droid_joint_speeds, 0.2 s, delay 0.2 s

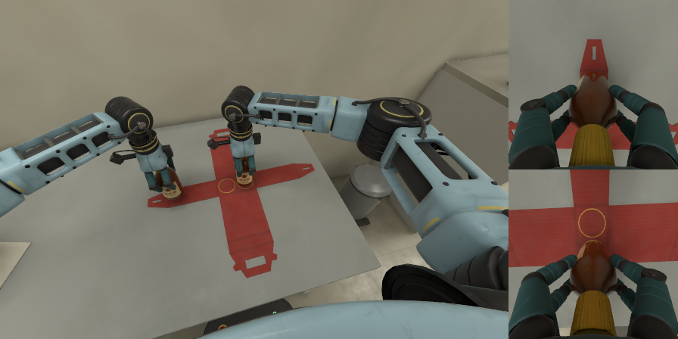R joints 82 25 -91 81 -97 84 -121, 521 -87 895, 0 0 -100, 100 -3 0, 42, tips 19 -29 130, 19 30 130, -19 32 131, -19 -31 131. L joints 80 34 -87 86 -98 88 52, 520 145 908, -1 1 -100, 100 0 -1, 43, tips 19 29 130, 19 -30 131, -19 -31 131, -19 31 131. Torso joints 700. Base. Camera 128 -19 1393, 59 -16 -79, -25 -97 0

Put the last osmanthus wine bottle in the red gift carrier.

[-0.01, 0.00, 0.00, -0.01, 0.00, -0.01, -0.01, 0.75, 0.000, 0.000, 0.000, 0.000, 0.000, 0.000, 0.000, 0.000, 0.000, 0.000, 0.000, 0.000, 0.00, 0.00, 0.00, -0.01, 0.00, 0.00, 0.00, 0.75, 0.000, 0.000, 0.000, 0.000, 0.000, 0.000, 0.000, 0.000, 0.000, 0.000, 0.000, 0.000, 0.000, 0.000, 0.000, 0.00]
